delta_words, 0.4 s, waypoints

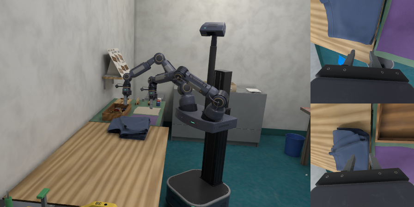R -233 539 1940, -4 92 -38, 6 38 92, 44. L -14 551 1895, -4 91 -40, 6 41 91, 44. Base. Camera 716, 1 26 96, 100 -4 0

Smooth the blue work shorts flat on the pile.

R right 3 up 20 near 2 tipaway 2 L right 10 up 21 near 16 tipaway 4 B500500500
